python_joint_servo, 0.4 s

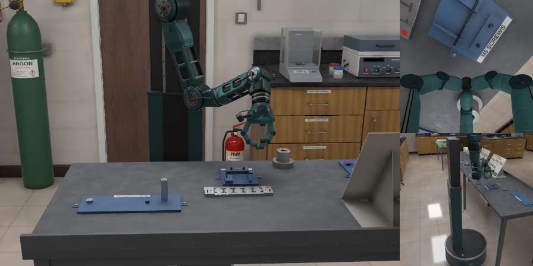R joints -58 14 106 -32 -93 -135, 341 307 97, 0 0 -100, -100 -6 0, 13, tips 0 -16 138, 15 8 138, -11 6 136. Torso joints 768. Base. Camera 1927 93 640, -96 1 -30, 0 100 0
arm.servo_j([-1.013, 0.236, 1.852, -0.560, -1.627, -2.353])
arm.gripper.move(0.013)
arm.move_thumb(0.000, -0.016, 0.138)
arm.move_index(0.015, 0.008, 0.138)
arm.move_middle(-0.011, 0.006, 0.136)
torso.move(0.768)
base.move(0.000, 0.000, 0.000)

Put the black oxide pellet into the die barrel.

arm.servo_j([-1.215, 0.314, 1.725, -0.568, -1.598, -2.298])
arm.gripper.move(0.000)
arm.move_thumb(0.000, -0.009, 0.133)
arm.move_index(0.007, 0.001, 0.131)
arm.move_middle(-0.004, 0.003, 0.131)
base.move(0.000, 0.000, 0.001)
